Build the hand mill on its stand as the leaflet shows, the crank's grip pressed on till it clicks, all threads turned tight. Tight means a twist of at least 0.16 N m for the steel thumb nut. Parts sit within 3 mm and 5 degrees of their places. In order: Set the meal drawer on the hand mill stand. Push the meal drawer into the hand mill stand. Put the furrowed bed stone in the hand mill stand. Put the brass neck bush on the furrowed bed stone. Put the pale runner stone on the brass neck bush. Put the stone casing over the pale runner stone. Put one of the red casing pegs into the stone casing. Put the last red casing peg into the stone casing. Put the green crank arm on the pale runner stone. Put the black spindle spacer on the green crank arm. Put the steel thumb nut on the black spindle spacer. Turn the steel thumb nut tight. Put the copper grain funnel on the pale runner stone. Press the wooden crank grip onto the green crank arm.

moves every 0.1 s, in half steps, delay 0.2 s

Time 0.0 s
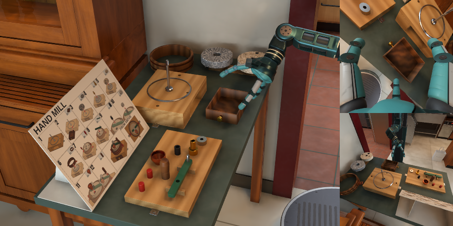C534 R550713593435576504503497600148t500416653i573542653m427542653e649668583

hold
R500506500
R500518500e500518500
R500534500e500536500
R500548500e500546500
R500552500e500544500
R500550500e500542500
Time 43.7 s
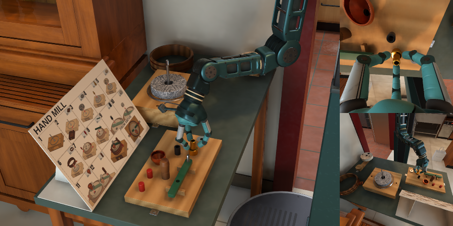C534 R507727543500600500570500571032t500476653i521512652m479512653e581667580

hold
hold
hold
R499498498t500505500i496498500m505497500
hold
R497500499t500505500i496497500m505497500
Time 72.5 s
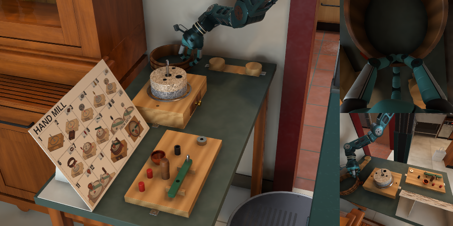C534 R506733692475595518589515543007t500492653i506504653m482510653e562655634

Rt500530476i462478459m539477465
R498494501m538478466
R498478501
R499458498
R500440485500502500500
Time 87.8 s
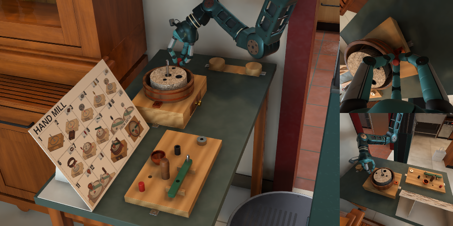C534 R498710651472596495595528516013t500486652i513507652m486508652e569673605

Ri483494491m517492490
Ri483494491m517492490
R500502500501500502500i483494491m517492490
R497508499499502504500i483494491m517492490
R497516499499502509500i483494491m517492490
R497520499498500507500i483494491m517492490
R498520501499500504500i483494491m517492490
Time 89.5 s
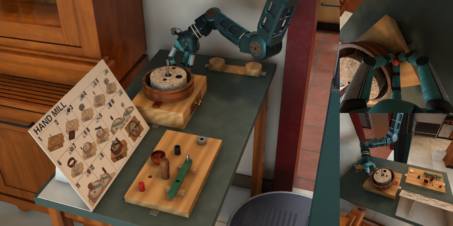C534 R497720651467594495593533515013t500486652i513507652m486508652e571673603

Rt500507497i487496494m513494494
Rt500502499i495499498m505498498
Rt500499500i501500500m499500500
Rt500499500i501501500
Rt500498500i502501500m499501500
Rm498501500
hold
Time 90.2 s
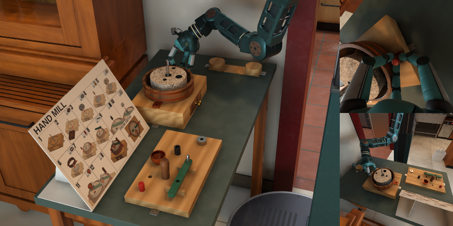C534 R497720651467594495593533515016t500484652i514508652m485509652e571673603

hold
R502480499
R506458498
R510434493
R512426486t500497500i502501500m498501500
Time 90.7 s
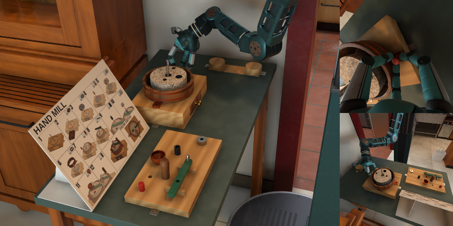C534 R498718651467594495593533515019t500483652i515509652m484509652e571674603

R515432476504496505500t500496500i503502500
R516446465507492510500t500496500m498501500
R512462446513488513500t500497500
R504474429515486514500i502501500
R496484411516482516500
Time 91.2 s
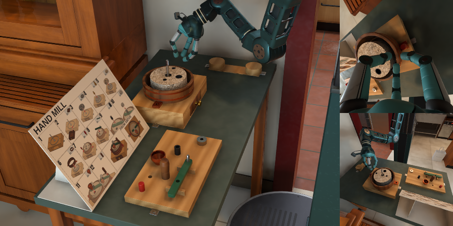C534 R501700644462592498590538521026t500479652i518510652m482511652e575675597

R489490401516480518500
R485498394516478518500
R481504390516476516500
R478508387516476516500
R476512388516474516500
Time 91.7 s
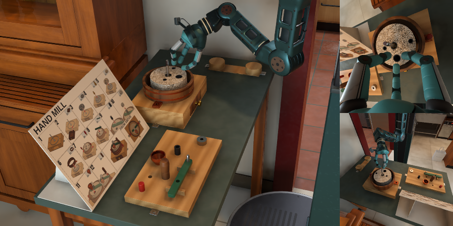C534 R499698621450586504580545541027t500478652i519511652m481511652e585677583

R477514390513472515500
R476514394512472511500
R475516397511472509500
R473516397511472509500
R474516401511470509500
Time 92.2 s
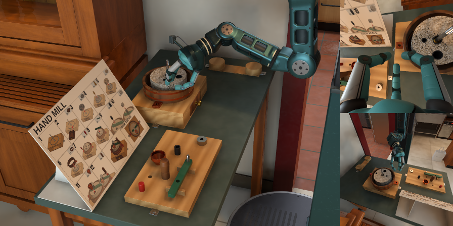C534 R492701592439579502562546564027t500478652i519511652m481511652e598676577

R474514401513470506500
R474512401512470505500
R474512401511472503500
R475510403513472502500
R475510403515472501500
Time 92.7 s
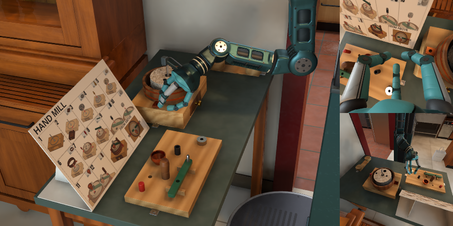C534 R485705565435576495540540582027t500478652i519511652m481511652e596677582

R477508402515472501500
R479508404516474499500
R479508404518474498500
R479508404518476498500
R483510407520478498500
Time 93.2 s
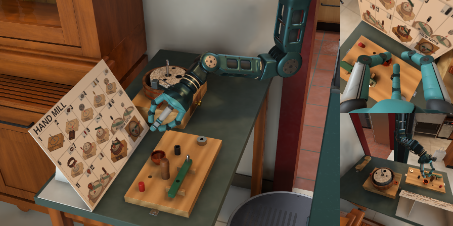C534 R479707540437577491519527595027t500478652i519511652m481511652e583677582

R486510410522478497500
R488510416522480497500
R489512421522482497500
R492516431522486495500
R495518441522488495500
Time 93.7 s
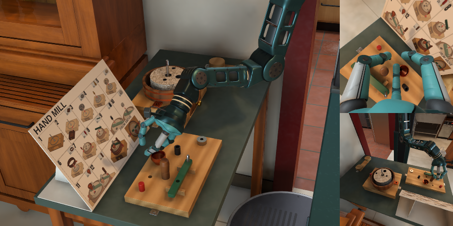C534 R475710514440580495499505600027t500478652i519511652m481511652e565674569

R499520456518490496500
R502522472514492498500
R502516487
R501504496502498499500
R500500500
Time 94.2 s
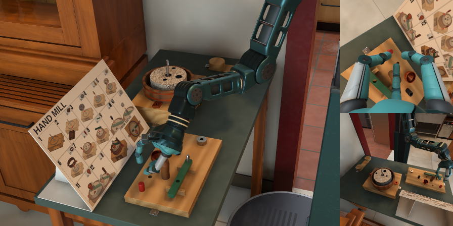C534 R475715504442582503491490599027t500478652i519511652m481511652e558670561

hold
hold
hold
R493508498504500494500
R486518496510500486500
R475530493514500479500
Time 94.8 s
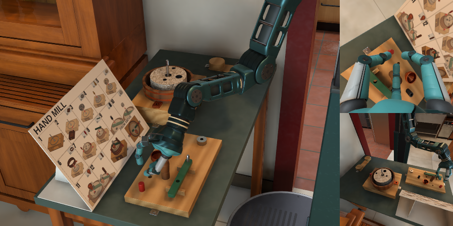C534 R474716504444583504490489599027t500478652i519511652m481511652e557669560

R472540492517500474500
R477550493514500477500
R486556494510500484500
R496550499
R500534500
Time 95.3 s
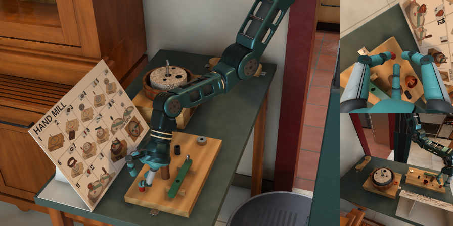C534 R469726502459590514488480597027t500478652i519511652m481511652e545660552

R503518501
hold
hold
R500502500
hold
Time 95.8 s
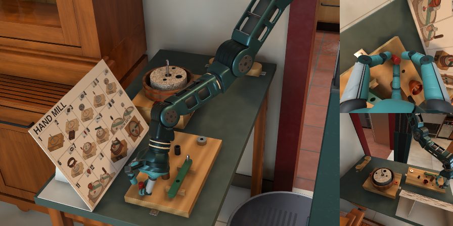C534 R469732502460591515488479597027t500478652i519511652m481511652e540656548

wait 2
Rt500504500i497498500m503498500
R501500497
Rt500504500
Rt500504500i496498500m503498500
Rt500504500m503498500
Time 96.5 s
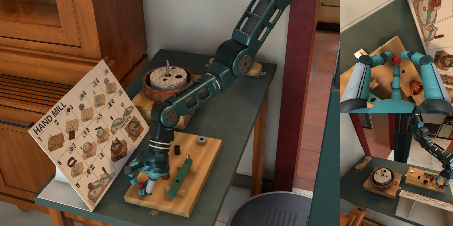C534 R469733502460591515487479597023t500481652i518510652m483510652e540656548

Rt500504500i496498500m503498500
Rt500500499i499500500m501500500
Rt500504498i493496497m506496497
Rt500509495i488493493m512493493
R500496500t500512494i484491490m516491490
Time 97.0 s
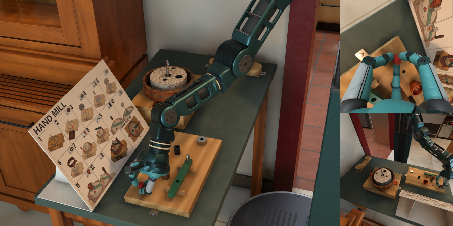C534 R469732502460591515487479597017t500484653i515509653m485508653e540655548

R500480500i486492491m515491491
R499456503
R499428509i487493493
R500410519498500501500
R504412545488502502500
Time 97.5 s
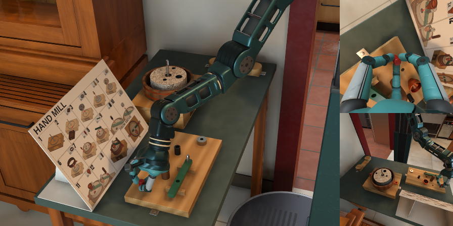C534 R469726502460591514487479597013t500486651i513507651m487508651e542658550

R506426572475502508500
R510454598457502516500
R513478613445504524500
R515494619450508527500
R513498618462510527500
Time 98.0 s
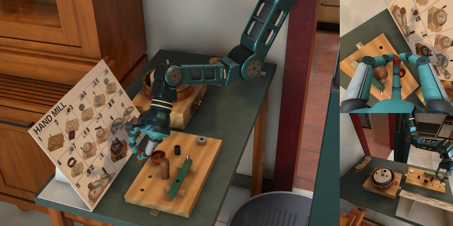C534 R470709515455589499489496599013t500486651i513507651m487508651e552668564

R511502612477514520500
R510504610490518514500
R510502610500520506500
R509500613505520503500
R509500613510522497500
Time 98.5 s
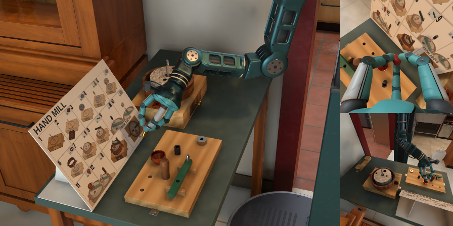C534 R473707544437575479496524597013t500486651i513507651m487508651e574676581

R510500608515522489500
R508500609520524477500
R505500608524526463500m514490491
R502500604524528450500m514490491
R500502599522526445500m514490491
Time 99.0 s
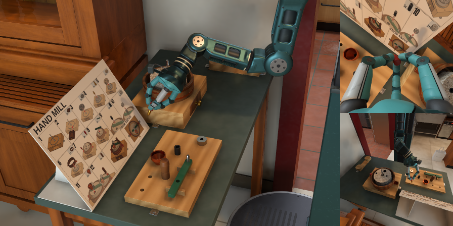C534 R476707574440580498516514598013t500486651i513507651m487508651e577677584

R500510578516522451500m514490491
R500516552511518463500m514490491
R502512525506510479500m514490491
Rm514490491
Rm514490491
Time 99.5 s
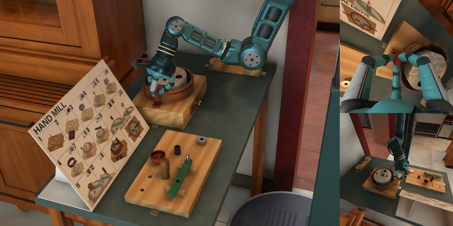C534 R478710597479596520536488593013t500486651i513507651m487508651e558673588

Rm514490491
R500500500m514490491
Rm514489491
Rm514489491
Rm514489491
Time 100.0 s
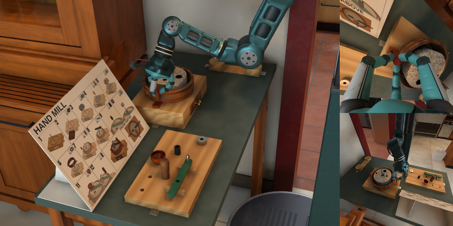C534 R478710598482596522536486592013t500486651i513507651m487508651e557672588

R500502500m514489491
R498510501m514489491
R496518501501500502500m514489491
R496520501m514489491
R497518499m514489491
R500516500m514489491
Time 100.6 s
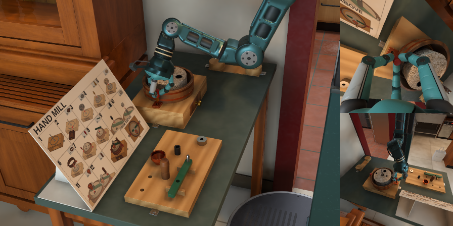C534 R478712598482596522537486592013t500486651i513507651m487508651e557672588

R500516500m514489491
R499518503i488493494m514489491
R499520503m514489491
R498518501m514489491
R501516502t499511495i488493493m514489491
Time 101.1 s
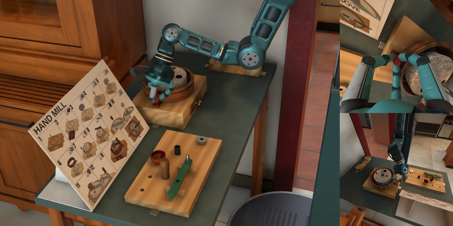C534 R477717598481596522537486592013t500486651i513507651m487508651e558672588

R501514502t499511495m514489491
Rt499511495m514488491
Rm514488491
Rt499510495m514488491
Rt499508496i491495495m510491493
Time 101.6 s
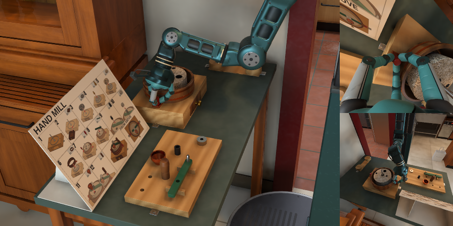C534 R477720597481596522536486592013t500486651i513507651m487508651e558673588

Rt500503499i497498499m504497498
R501502502498502501500t500499500i501500500m499500500
Ri501501500
Rt500498500i502501500m499501500
hold
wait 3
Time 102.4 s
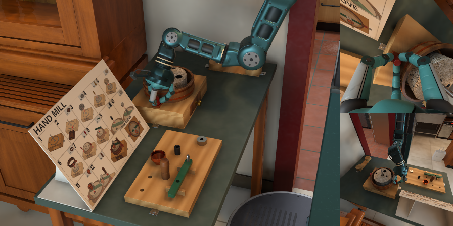C534 R477720597481596522537486592017t500484652i514508651m484509652e559673588

R501498502i502501500
R503484501500500500500
R506468498
R506454494i502501500
R506450487498502501500t500498500i502501500m499501500
R502454480494508506500t500490500i507504500m493504500
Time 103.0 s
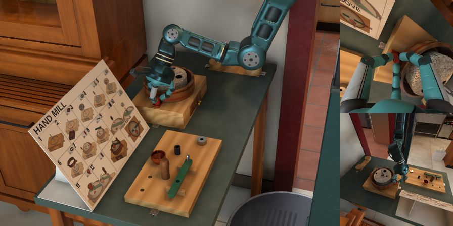C534 R478716597481596522537486592018t500483652i515509651m484509652e559673588

R496466474489518512500t500486501i511506501m489506501
R490480468484528516500
R486488463478534518500
R484494457473540519500
R481500454471546520500t500499500
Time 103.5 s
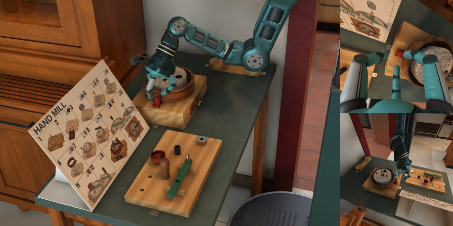C534 R476707590474595515554501584043t500470653i526515652m474515652e562674586

R477506449466550519500
R474510445464554518500
R474514445461556515500
R475514447462552512500
R483508466475532508500
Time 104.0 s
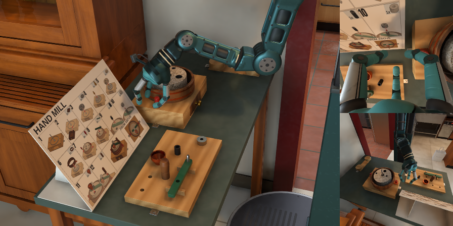C534 R471708577464593502580530552045t500469653i527515652m473515653e569676583

R493502485490512503500
hold
hold
B499500500
B490500499
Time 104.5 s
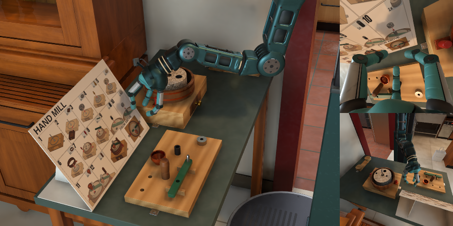C534 R468709571460592496587539530045t500469653i527515652m473515653e571676582

B475500499
B460500498
B452500498
B452500497
B461500498
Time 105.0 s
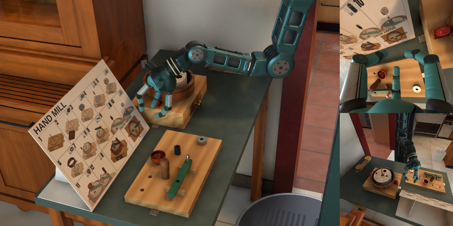C534 R477710568460592496587539530045t500469653i527515652m473515653e579676579

B477500498
B493500503
B501500515
B502500534
R501500497 B501500550
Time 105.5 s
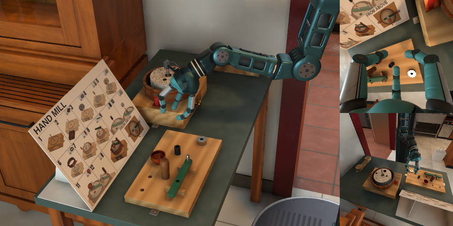C534 R492709562460591497587540530045t500469653i527515652m473515653e595676573

B500500562
R507496494 B500500569
R500500498 B499500571
B500500567
B500500559
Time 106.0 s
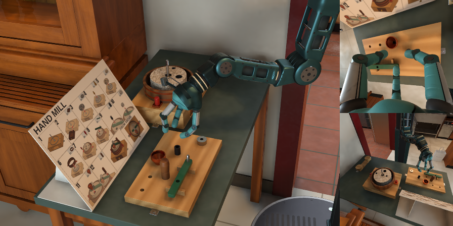C534 R495709535461591489579539547045t500469653i527515652m473515653e594676567

B500500547
B500500532
R502498502 B500500515
R498500504
hold
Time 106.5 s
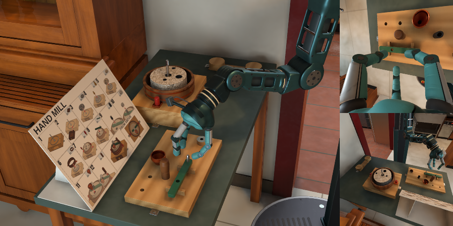C534 R502709512464592482570539560045t500469653i527515652m473515653e594676560

R498500502
hold
hold
hold
R496510498502500494500
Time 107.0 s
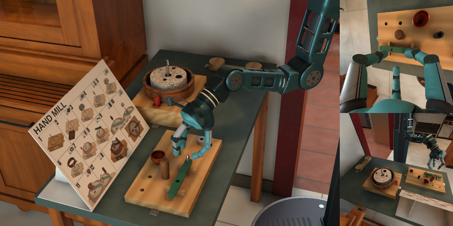C534 R502709513464592482570539560045t500469653i527515652m473515653e594676560

R490522495507500486500
R482534493511500477500
R481542491514500471500
R479546491516500467500
R479548491516500467500
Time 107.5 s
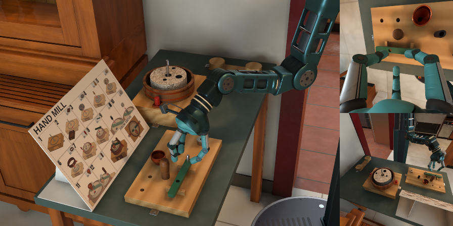C534 R500714512475596487574527562045t500469653i527515652m473515653e589675558

R481550491514500473500
R486550493511500479500
R494544498507500488500
R498532500
R502518502
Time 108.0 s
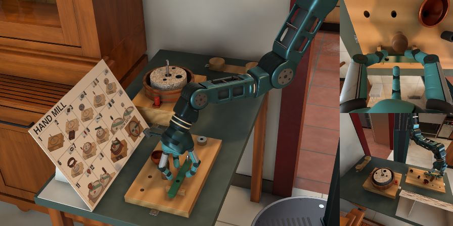C534 R496727510500600500577500564045t500469653i527515652m473515653e571667549

hold
hold
hold
R500502500
hold
hold
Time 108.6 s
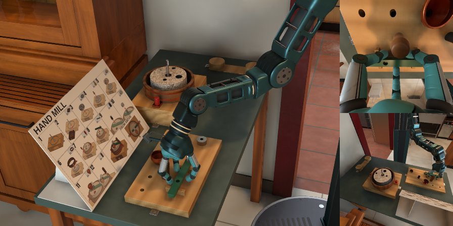C534 R496731510500600500577500564045t500469653i527515652m473515653e570666549

hold
R500500498t500506500i496498500m505497500
R500500498500502500500t500512500i491495500m510494500
Rt500509500i493496501m507496500
R500498500500500500500t500504499i495497499m506497498
Rt500506497i492495496m510494495
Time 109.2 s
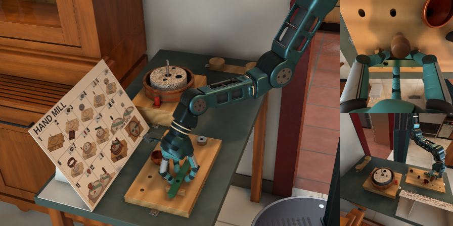C534 R496731510500600500578500563031t500477653i521512653m479512653e570666548

R500500500t500509495i488493493m515491492
hold
Rt500509496m516490492
Rt500508497i490494496m515491493
hold
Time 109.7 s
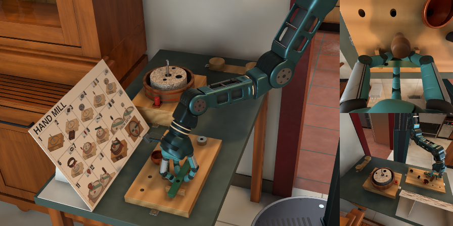C534 R496731510500600500577500563025t500481650i516510650m479512652e570666549

hold
R500496500
R502478500
R502456502
R501434516497500510500
R504420534495500518500
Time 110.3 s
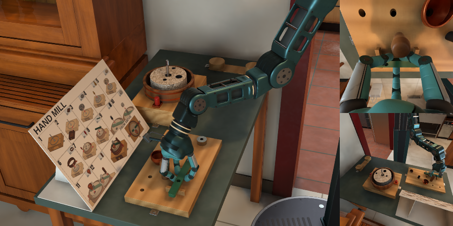C534 R496730510500600500578500563022t500483650i514508650m478513653e570666549

R506422561493500524500
R503430580492500526500
R498446598496500528500
R493456606498500528500
R491466610500500526500
